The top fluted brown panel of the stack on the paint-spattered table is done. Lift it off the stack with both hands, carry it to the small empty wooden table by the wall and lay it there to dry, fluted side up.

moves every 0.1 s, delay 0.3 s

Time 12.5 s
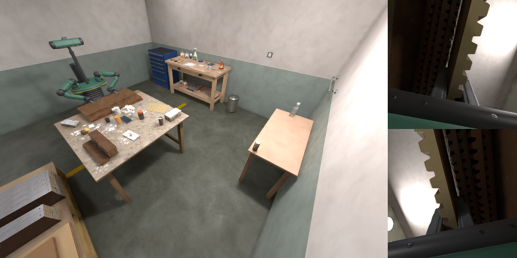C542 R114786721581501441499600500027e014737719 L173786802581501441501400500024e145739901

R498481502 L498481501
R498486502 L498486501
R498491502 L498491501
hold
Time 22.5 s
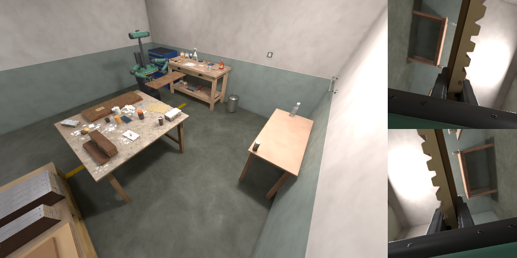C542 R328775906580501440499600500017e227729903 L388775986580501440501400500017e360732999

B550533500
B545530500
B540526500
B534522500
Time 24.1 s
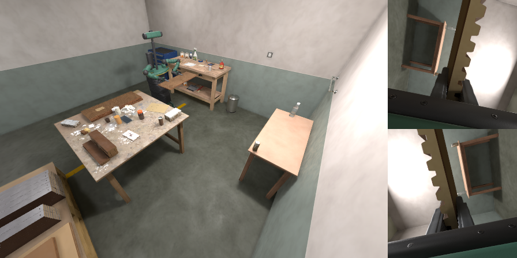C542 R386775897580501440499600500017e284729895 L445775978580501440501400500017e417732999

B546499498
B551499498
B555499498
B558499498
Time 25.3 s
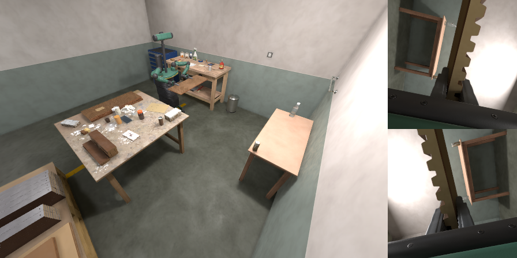C542 R441775850579501439499600500017e340729850 L502775930579501439501400500017e476732999

B573499498
B572499498
B572499497
B570499497
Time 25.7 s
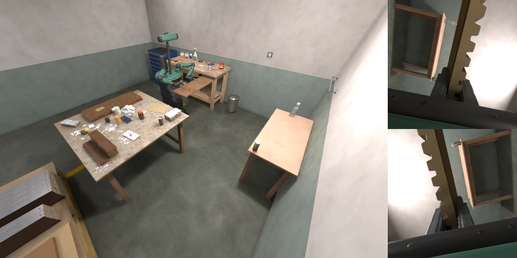C542 R465775829579501438499600500017e364729830 L527775908578501438501400500017e502732999

B568498498
B566498498
B564499497
B561499497
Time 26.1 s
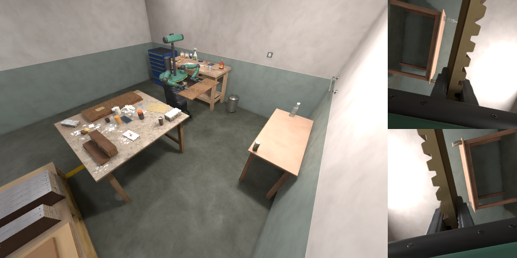C542 R488775809578501437499600500017e387729810 L551776887578501437501400500017e526732989

B557499498
B553499498
B550499498
B545499499
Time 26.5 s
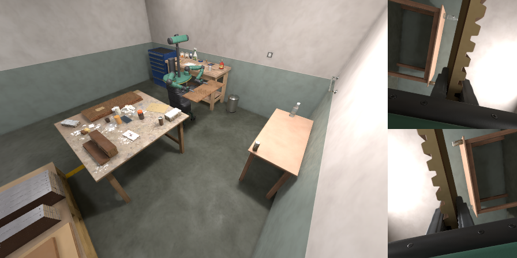C542 R508775791578501437499600500017e406729793 L571776869577501437501400500017e547732971

B540500499
B535500499
B531499499
B525499499
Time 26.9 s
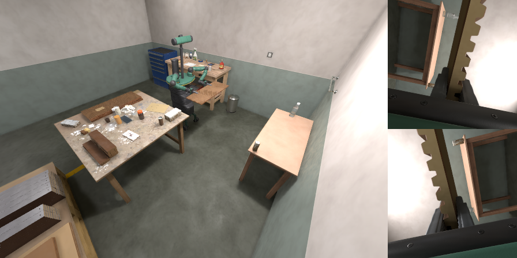C542 R523776778577501437499600500017e421729780 L586776855577501436501400500017e563732957

B520500499
B514500499
B509500500
hold
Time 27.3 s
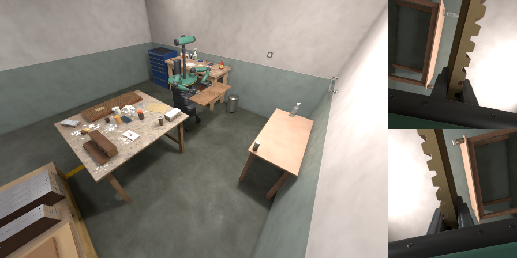C542 R532776770577501436499600500017e430729773 L595776847577501436501400500017e572732950

B503500500
B508500500
B514500500
B520500500
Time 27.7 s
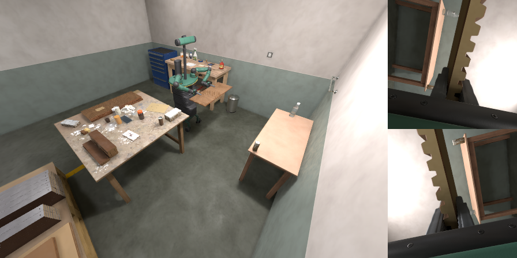C542 R533775769577500436499600500017e432729771 L597775846577501436501400500017e574732948

B525500500
B531500500
B536500500
B540501500
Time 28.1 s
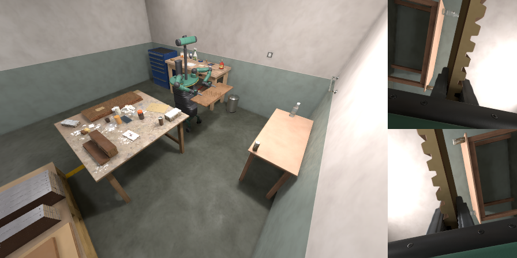C542 R540775764577501436499600500017e438729766 L603775841577501436501400500017e580732943

B545501500
B550501500
B554500500
B557500500
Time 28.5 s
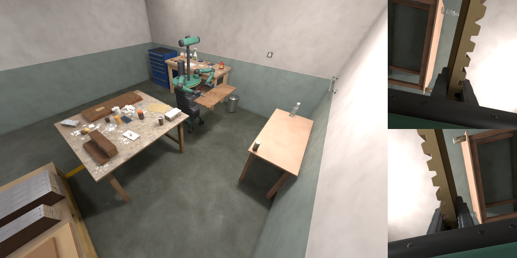C542 R553775753577500436499600500017e452729755 L617775830577500436501400500017e594732932

B560500501
B563501501
B566501500
B569501500
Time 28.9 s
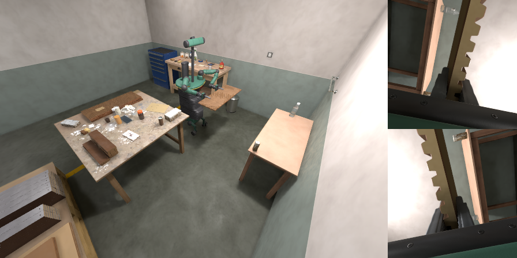C542 R573775737577500436499600500017e471729739 L636775814577500436501400500017e613732916

B571500500
B572500500
B572501500
B573501501
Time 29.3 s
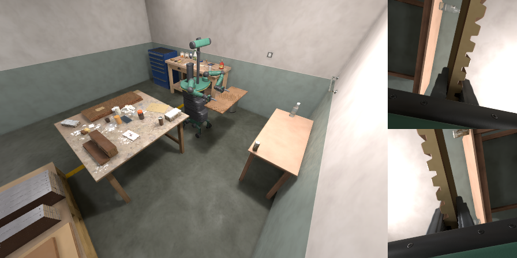C542 R596775718577500436499600500017e495729720 L660775796577500436501400500017e637732897

B574501501
B573501500
B572501500
B571500500
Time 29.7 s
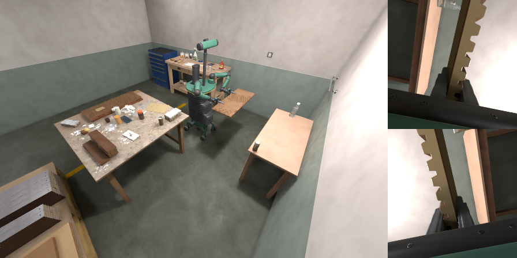C542 R622775698577500437499600500017e520729700 L685775776577500436501400500017e662732877

B570500500
B567501500
B565501501
B562500501
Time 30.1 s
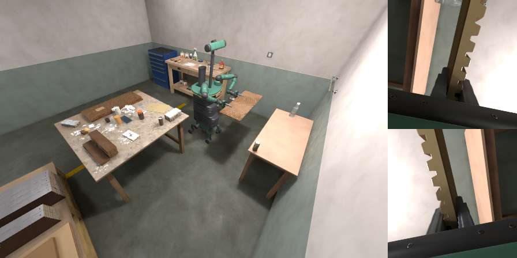C542 R646775678577501437499600500017e545729680 L710775756577501436501400500017e686732858

B559500500
B555501500
B551501500
B547500500
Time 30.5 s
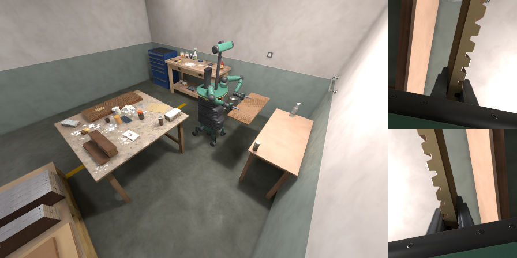C542 R668775661577501437499600500017e566729663 L731776739577501436501400500017e708732841

B543500500
B538500500
B532500500
B527500500
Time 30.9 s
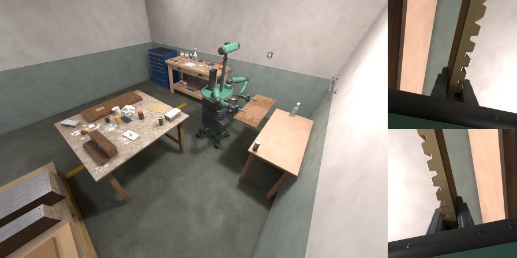C542 R685775648577501437499600500017e583729650 L748776725577501436501400500017e724732827

B522501500
B517501501
B512500501
hold
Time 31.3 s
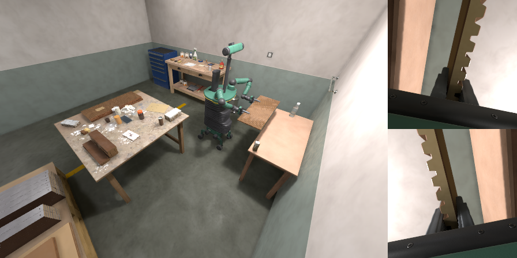C542 R694775640577501437499600500017e593729642 L757776717577501436501400500017e734732820

hold
hold
hold
hold
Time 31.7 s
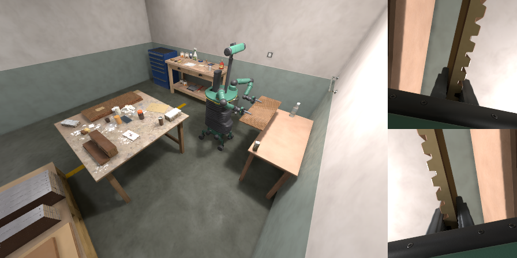C542 R697776638577501437499600500017e595729640 L760776716577501437501400500017e736732818

hold
hold
hold
R497497502500500500500 L497497502500500500500
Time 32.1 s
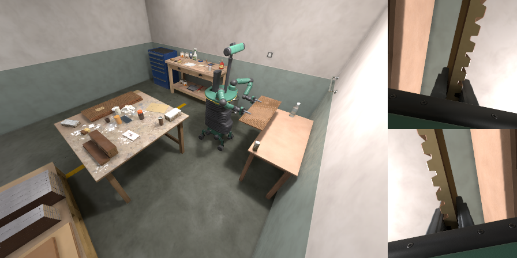C542 R697775638577501437499600500017e595729640 L760776716577501437501400500017e736732818

R498499502 L498499502
R498501502e502510500 L498501502e500510498
R499505501496500495500e503520500 L498505501496500495500e501520497
R498513501e502524500 L498512501e501524498
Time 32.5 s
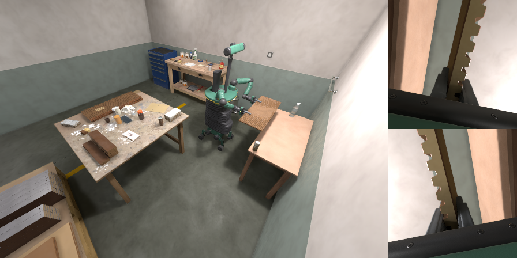C542 R697777639577506437495600503017e595727640 L760777716577506437505400497017e736730818

R498516501e502528500 L499515501e500527498
R498520502e503532500 L498520502e501531497
R498522502e503532500 L498522502e501532496
R498519502e502529500 L498519501e501529498
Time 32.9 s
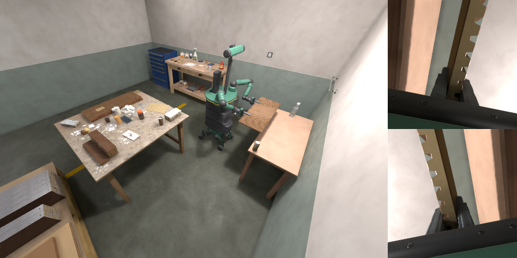C542 R697784638577504437496600502017e595735640 L760784716577504437503400498017e736738818

R499516501e502527500 L499516501e501527498
R499514502e502527499 L498514502496500495500e501527498
R498511502496500495500e502524499 L498511502e501524498
R498510501 L498510501496500495500
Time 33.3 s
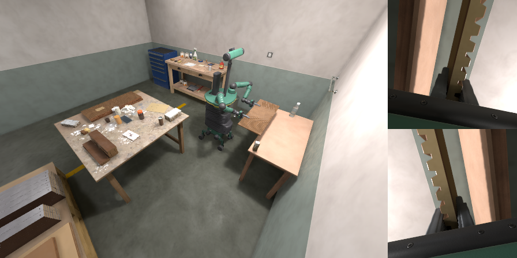C542 R697795638577504437496600502017e595746640 L760795716577504437504400498017e736749818

R498503501497500496500 L498503501496500495500
R498497501497500496500 Le500509501
R498494502e498506500
Re498506500
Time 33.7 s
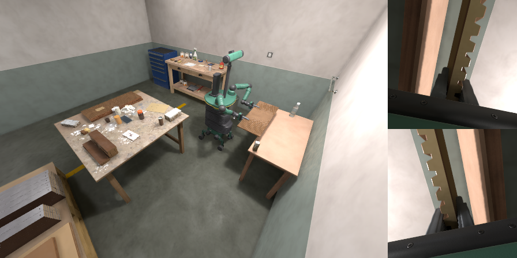C542 R697801638578502437498600500017e596753640 L760801716577502437502400499017e736756817

Re498505500
R499494501497500496500
Re498505500 L499494501496500496500
R498494502
Re498504500
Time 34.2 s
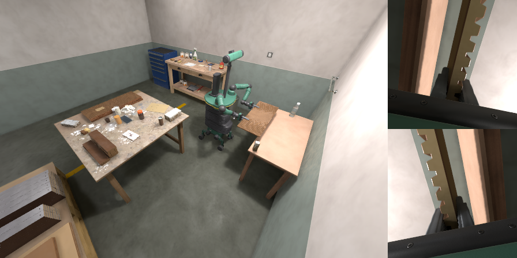C542 R697801638578502437498600500017e596753640 L759801716577501436501400499017e736756817

Re498503500
Re498503500
Re498503500
Re498503500
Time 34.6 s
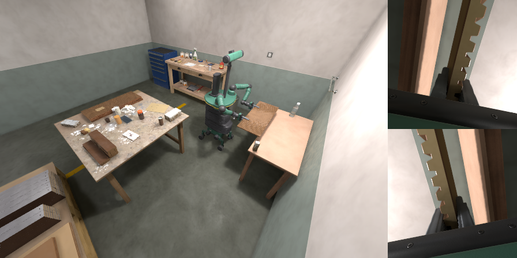C542 R697801639578501437499600500017e596753640 L760801716577501436501400500017e736756817

Re498503500
Re498503500
Re498503500
R498496502 L498496502
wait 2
R501496499 L501496499
R504500496 L504499496
R508505492 L508505492
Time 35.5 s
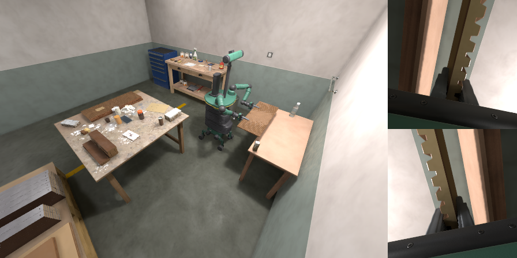C542 R696801639578501437499600500017e596754640 L759802716577501436501400500017e736757817

R512510489 L512509489
R515512487 L515512488
R516513487 L516513487
R516513486 L517513486
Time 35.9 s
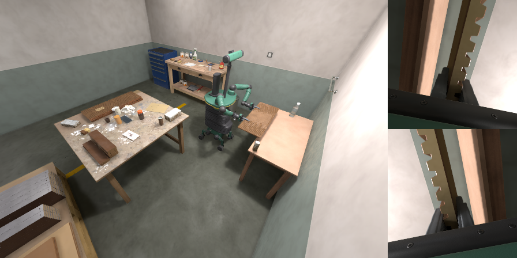C542 R701806635578501437499600500017e599757640 L763806713577501436501400500017e737760814

R516513486 L517513486
R516513486 L516512486
R516512486 L516512487
R515510487 L515510488
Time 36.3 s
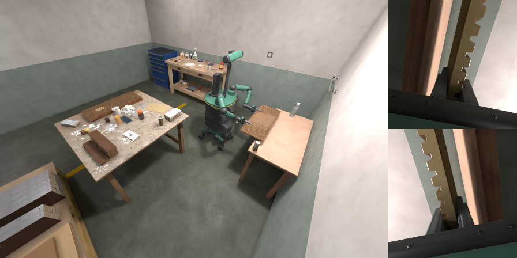C542 R709814629578501437499600500017e604762641 L772814706577501436501400500017e737765809

R512508489 L513507490
R508504492 L509503493
R504500496 L505500496
R501496499 L502496499
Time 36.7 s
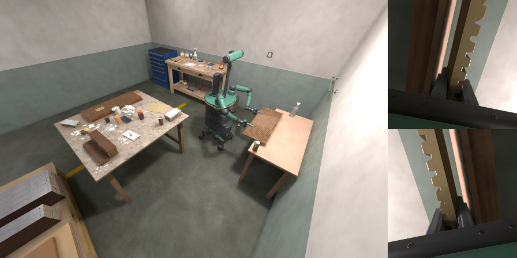C542 R716821623578501437499600500017e609767642 L779821700577501436501400500017e737770803

hold
hold
R503493497 L503493498
R508493493 L508493493
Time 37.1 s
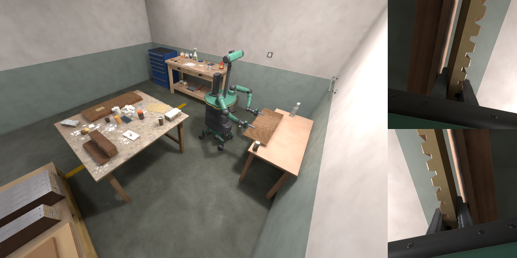C542 R718823621578501437499600500017e611769643 L781823698577501436501400500017e737771801

R513493488 L514493489
R516494486 L517494486
R517495485e517500504 L518495485497500497500
R517497485498500497500e519501505 L517497486
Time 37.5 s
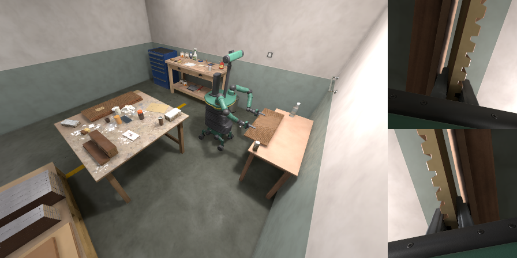C542 R722823618578501437498600500017e613769643 L785823695577501436501400500017e737771799

R515501487498500497500e514506506 L515501488
R511506490499501497500e510512507 L512505491498500497500
R506509494e508513507 L507507495
R502507497499501497500e505511506 L503507498498499497500
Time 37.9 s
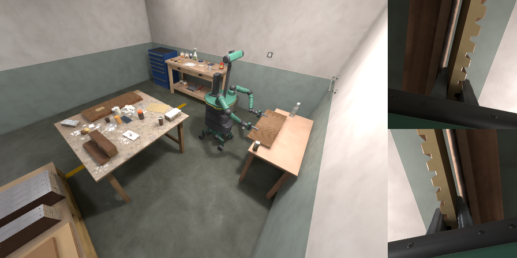C542 R730825611578502437498600500017e620769645 L793825689577502436502400500017e737773792

R499504500e503509505 L500505501
R498501501499501499500e501503503 L499503502498500499500
R498500501 L499501502
L499500502
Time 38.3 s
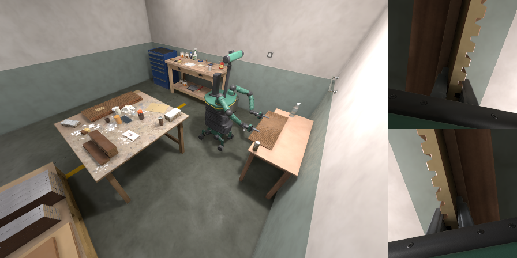C542 R732830609578501437499600500017e623774647 L795830686577501436501400499017e735777789

hold
hold
R499499500503500503518 L499501501502499503517
R499499500
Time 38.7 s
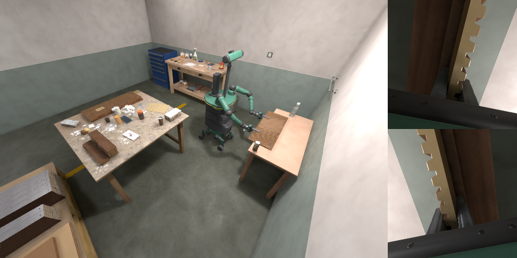C542 R732831609578500437500600500017e623775648 L795830687577501436500400500018e735777788

hold
hold
R498500502500500501500 L499499502
R493499507 L493498507
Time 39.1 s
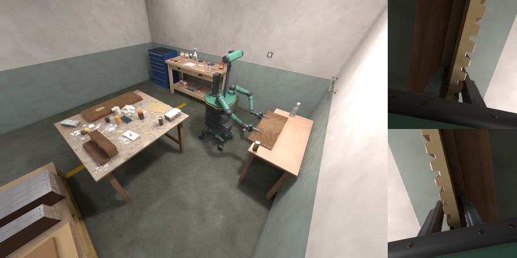C542 R732830609577503437497600502035e623773647 L795831687577503436502400498035e735777788

R486497513 L485498513
R478496518 L478497518e502495514
R473496521 L474496522e502494517
R472496523 L472496523
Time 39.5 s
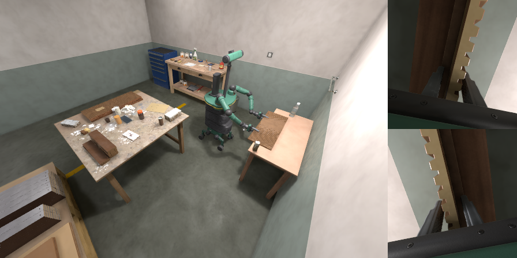C542 R729831612577504437496600502035e621773646 L792831689577504437503400498035e736776791

R474496522 L474495522
R480494517 L480493517
R487491512 L486491511
R493488506 L493489505
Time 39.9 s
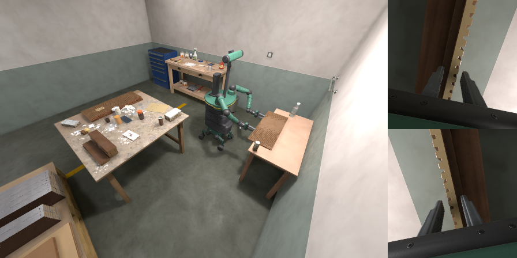C542 R718830621577504437496600502035e613771644 L781830698577504437503400498035e736774799

R498487501 L498488501
R504489497 L503489497
R508493494 L508492494
R512496490 L512496490
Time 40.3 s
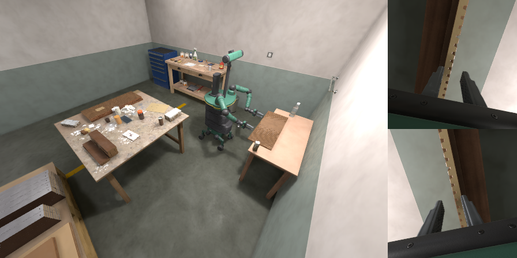C542 R714826624577504437496600502035e610769643 L778826701577504437503400498035e737772802

R515497487 L515498487
R518498485 L518499484
R523499480 L523498481
R528500476 L528500477
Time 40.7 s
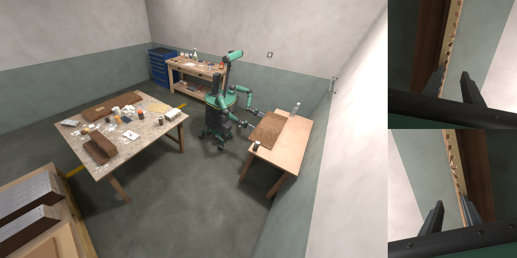C542 R719824620578504437496600502035e612768643 L782824697577504437503400498034e737771800

R528501475 L528501477
R526500477 L527500478
R524500478 L525499479
R521499481 L522499481
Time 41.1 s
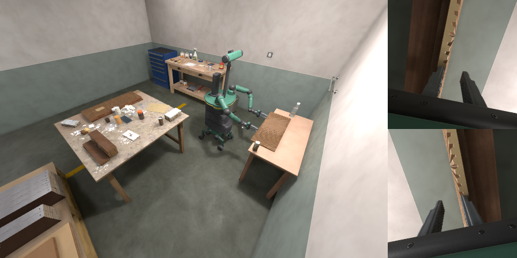C542 R729824612578504437497600502035e619769645 L792824690577504437503400498035e737772793

R518499484 L519499484
R514499488 L514500489
R509499492 L510500492
R505499496 L506500495
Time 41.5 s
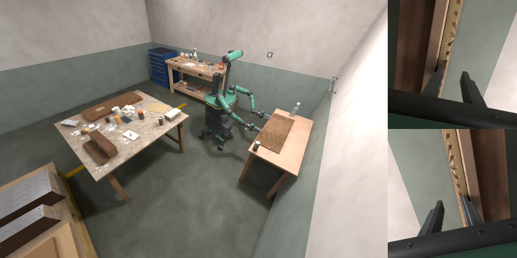C542 R737824605577504437496600502035e625770647 L800824682577504437503400498034e736773786

hold
hold
hold
R495498504 L494498505
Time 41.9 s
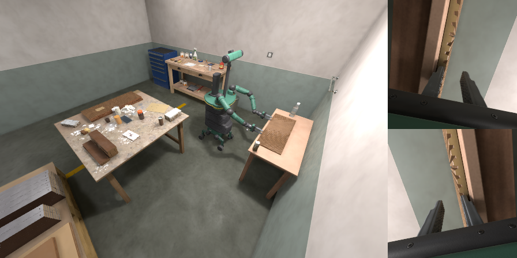C542 R740824603577504437496600502035e627771648 L803824680577504437503400498034e736773783

R489496510 L488496510e503493511
R480492517 L480491517e505489516
R474487523 L474487522
R470482525 L470483525
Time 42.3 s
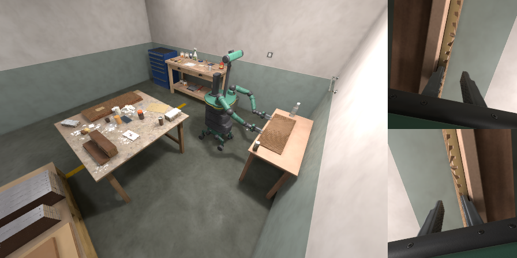C542 R738824604577504437496600502035e625770647 L801824682577504437503400498035e736772786

R469480526e479483492 L469480526
R470477525 L470477525
R473476524 L472476523
R479480519 L478479518
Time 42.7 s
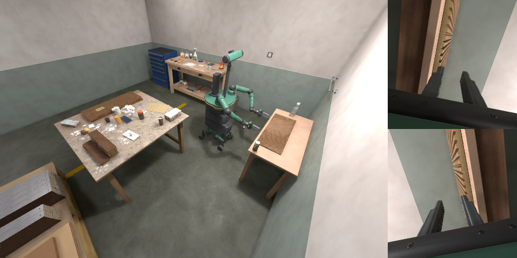C542 R726818614577504437496600502035e615764643 L789818692577504437503400498035e738766796

R486485513 L485485512
R493491506 L493491506
R497496502 L497496502
hold
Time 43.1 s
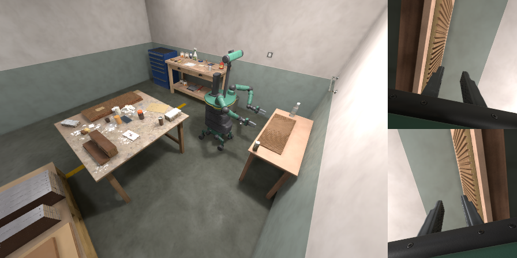C542 R717810622577504437496600502035e608757641 L780810699577504437503400498035e739760804

hold
hold
hold
hold
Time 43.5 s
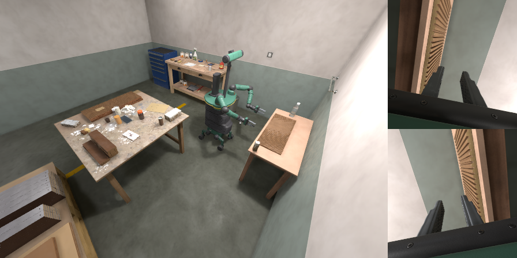C542 R716809622577504437496600502035e608757641 L779809700577504437503400498035e739760805

hold
hold
hold
hold
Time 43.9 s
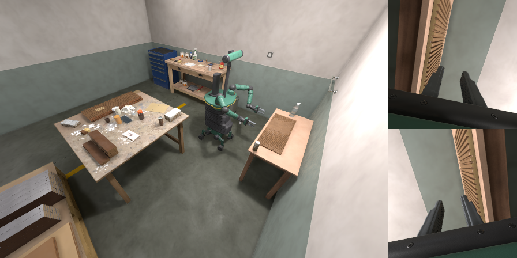C542 R716809622577504437496600502035e608757641 L779809700577504437503400498035e739760805

hold
hold
hold
hold
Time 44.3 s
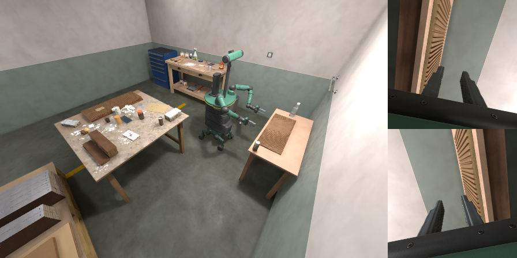C542 R716809622577504437496600502035e608757641 L779809700577504437503400498035e739760805

done
